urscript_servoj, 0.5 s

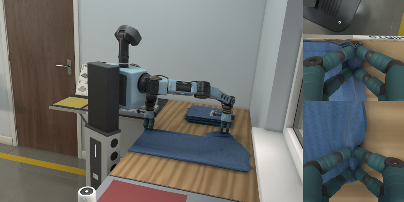R joints 89 51 -118 52 -72 67 152, 548 -471 35, 0 0 -100, 90 44 0, 0, tips 18 -8 129, 19 6 128, -19 8 129, -19 -7 129. L joints 87 -3 -114 112 78 -69 -37, 238 -69 21, -1 0 -100, 90 43 -1, 0, tips 18 10 129, 19 -6 128, -19 -8 129, -19 8 129. Torso joints 693. Base. Camera -1143 -1256 779, 73 62 -30, 66 -75 5
servoj([1.5587, 0.8879, -2.0576, 0.9142, -1.2596, 1.1758, 2.6574]) # right
rq_move(255) # right
set_thumb([0.018, -0.008, 0.129]) # right
set_index([0.019, 0.006, 0.128]) # right
set_middle([-0.019, 0.008, 0.129]) # right
set_ring([-0.019, -0.007, 0.129]) # right
servoj([1.5239, -0.0508, -1.9899, 1.9488, 1.3676, -1.1989, -0.6457]) # left
rq_move(255) # left
set_thumb([0.018, 0.010, 0.129]) # left
set_index([0.019, -0.006, 0.128]) # left
set_middle([-0.019, -0.008, 0.129]) # left
set_ring([-0.019, 0.008, 0.129]) # left
set_torso([0.693])
set_base([0.000, 0.000, 0.0000])

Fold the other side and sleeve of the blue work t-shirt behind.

servoj([1.7226, 1.0704, -2.0726, 1.1508, -1.3456, 1.2666, 2.7191]) # right
set_thumb([0.018, 0.011, 0.118]) # right
set_index([0.019, -0.021, 0.110]) # right
set_middle([-0.019, -0.022, 0.109]) # right
set_ring([-0.019, 0.021, 0.110]) # right
servoj([1.5369, -0.0480, -1.9444, 1.9760, 1.4071, -1.2188, -0.6392]) # left
set_thumb([0.018, -0.009, 0.119]) # left
set_index([0.019, 0.020, 0.112]) # left
set_middle([-0.019, 0.021, 0.110]) # left
set_ring([-0.019, -0.020, 0.111]) # left
set_base([0.000, 0.000, 0.0004])
